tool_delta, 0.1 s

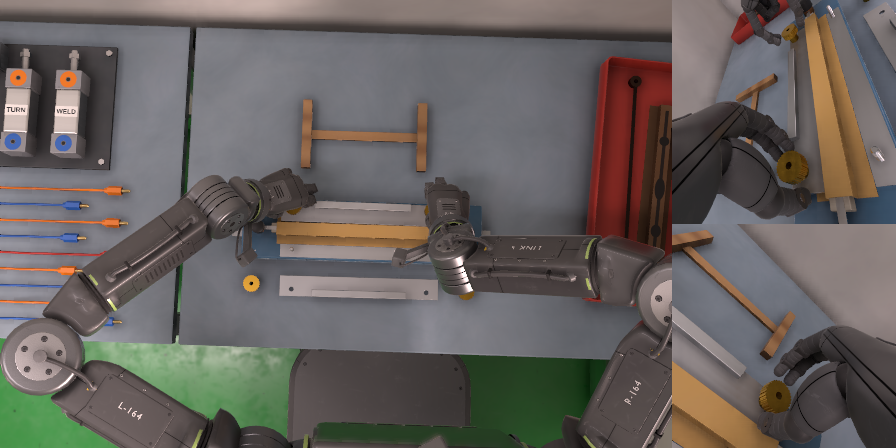R 153 1170 150, 0 100 -1, 3 1 100, 35, tips 12 16 104, 19 63 105, 5 63 105, -8 34 55, -18 33 50. L -78 1173 158, -2 100 -1, -92 -2 -40, 34, tips 13 -16 104, 20 -63 105, 5 -63 105, -8 -33 55, -17 -33 50. Base. Camera 1240, 0 99 11, 100 0 0

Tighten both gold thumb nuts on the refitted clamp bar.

R499499499499500438499t500500500i500499500m500500500r500500500l500500500 L503498498502501439501t500500500i500500501m500500500r500500500l500500500 B500500500
